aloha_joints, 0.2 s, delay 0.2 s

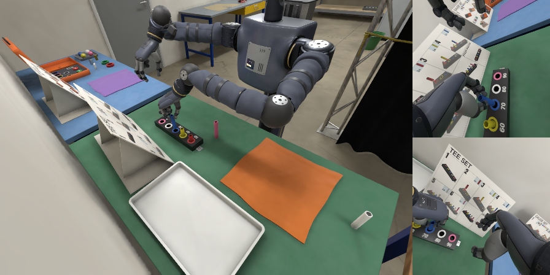R joints 95 51 -70 112 -109 91 -125, 540 -201 1063, 0 0 -100, 100 4 0, 46, tips 15 17 124, 23 77 125, 6 77 125, -10 40 66, -21 39 60. L joints 82 18 -80 96 63 -67 34, 544 -69 926, 0 0 -100, -70 71 0, 8, tips 15 -36 124, 24 -57 125, 6 -60 125, -10 -43 56, -22 -42 51. Torso joints 617. Base. Camera 794 553 1401, -40 -61 -68, -80 60 -6
[1.435, 0.317, -1.392, 1.667, 1.107, -1.164, 0.588, 0.08, 0.015, -0.036, 0.124, 0.024, -0.057, 0.125, 0.006, -0.060, 0.125, -0.010, -0.043, 0.056, -0.022, -0.042, 0.051, 1.656, 0.892, -1.217, 1.954, -1.911, 1.584, -2.180, 0.48, 0.015, 0.017, 0.124, 0.023, 0.077, 0.125, 0.006, 0.077, 0.125, -0.010, 0.040, 0.066, -0.021, 0.039, 0.060, 0.617, 0.000, 0.000, 0.000]

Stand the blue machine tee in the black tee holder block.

[1.429, 0.322, -1.395, 1.679, 1.089, -1.157, 0.598, 0.00, 0.015, -0.046, 0.120, 0.023, -0.053, 0.123, 0.006, -0.052, 0.122, -0.010, -0.043, 0.056, -0.021, -0.041, 0.052, 1.656, 0.891, -1.217, 1.954, -1.911, 1.584, -2.180, 0.47, 0.015, 0.016, 0.124, 0.023, 0.077, 0.125, 0.006, 0.077, 0.125, -0.010, 0.040, 0.066, -0.021, 0.039, 0.059, 0.617, 0.000, 0.000, 0.000]
